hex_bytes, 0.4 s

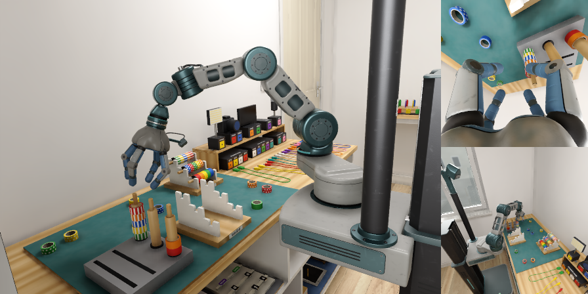R -258 308 851, -35 92 -17, -27 -27 -93, 66, tips 0 -43 157, 43 0 158, 0 42 157, -43 0 157. Base. Camera 1294, -2 26 97, 100 7 0

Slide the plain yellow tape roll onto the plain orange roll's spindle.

51F48798E811774919965800800800800800800800800800800800800800800800
